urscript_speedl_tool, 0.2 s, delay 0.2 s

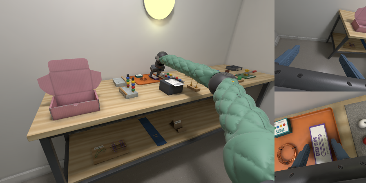R 147 364 1114, -20 86 47, 92 0 40, 59. L -646 152 -31, -20 58 79, 97 1 24, 110. Base. Head -33 24. Camera 388, 0 42 91, 100 0 0

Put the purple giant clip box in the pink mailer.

speedl(in_tool([0.002, -0.002, 0.000, 0.01, -0.02, 0.00]), a=5) # right
rq_move(131) # right
speedl(in_tool([0.000, 0.000, 0.000, 0.00, 0.00, 0.00]), a=5) # left
rq_move(0) # left
set_base([0.000, 0.000, 0.00])
set_head([0.00, 0.00])
